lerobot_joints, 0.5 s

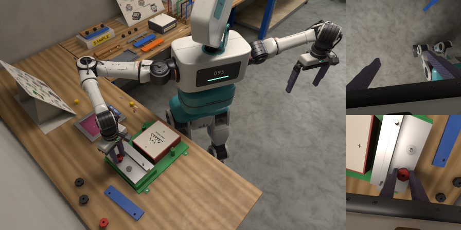R joints 73 111 -77 122 -86 84 151, 258 -500 86, 0 0 -100, 64 -77 0, 31. L joints 157 78 -117 123 123 -115 49, 279 349 290, 0 0 -100, 0 -100 0, 128. Torso joints 376. Base. Camera 888 -417 1026, -64 18 -75, 29 96 -2
{"right_j1.pos": 72.5, "right_j2.pos": 111.4, "right_j3.pos": -76.7, "right_j4.pos": 121.7, "right_j5.pos": -86.1, "right_j6.pos": 83.9, "right_j7.pos": 150.9, "right_grip.pos": 25, "left_j1.pos": 156.7, "left_j2.pos": 77.9, "left_j3.pos": -116.9, "left_j4.pos": 122.7, "left_j5.pos": 123.2, "left_j6.pos": -114.7, "left_j7.pos": 49.0, "left_grip.pos": 100, "t1.pos": 376.1, "forward.pos": 0.0, "left.pos": 0.0, "turn_left.pos": 0.0}

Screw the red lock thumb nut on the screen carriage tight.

{"right_j1.pos": 71.2, "right_j2.pos": 111.5, "right_j3.pos": -75.8, "right_j4.pos": 121.5, "right_j5.pos": -85.8, "right_j6.pos": 83.5, "right_j7.pos": 168.1, "right_grip.pos": 35, "left_j1.pos": 156.6, "left_j2.pos": 77.9, "left_j3.pos": -116.9, "left_j4.pos": 122.7, "left_j5.pos": 123.2, "left_j6.pos": -114.7, "left_j7.pos": 49.0, "left_grip.pos": 100, "t1.pos": 376.1, "forward.pos": -0.1, "left.pos": 0.0, "turn_left.pos": 0.0}
